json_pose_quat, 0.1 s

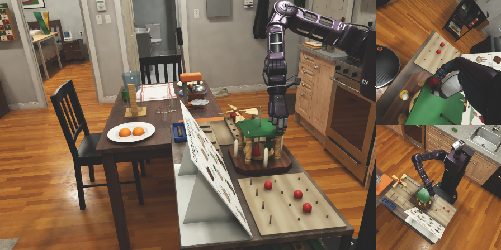R 414 -29 164, -3 -26 -97, 13 96 -26, 19, tips 12 23 104, 20 55 105, 6 55 105, -9 35 49, -18 34 45. Base. Camera 792 913 617, -5 -91 -40, -100 8 -5
{"arm": {"position": [0.414, -0.029, 0.164], "rotation": [0.008, -0.066, -0.989, 0.132], "gripper": 0.019, "thumb": [0.012, 0.023, 0.104], "index": [0.020, 0.055, 0.105], "middle": [0.006, 0.055, 0.105], "ring": [-0.009, 0.035, 0.049], "little": [-0.018, 0.034, 0.045]}, "base": [0.000, 0.000, 0.000]}

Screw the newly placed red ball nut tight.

{"arm": {"position": [0.413, -0.030, 0.164], "rotation": [0.031, -0.234, -0.963, 0.129], "gripper": 0.005, "thumb": [0.014, 0.030, 0.102], "index": [0.019, 0.052, 0.104], "middle": [0.005, 0.052, 0.104], "ring": [-0.008, 0.035, 0.049]}}
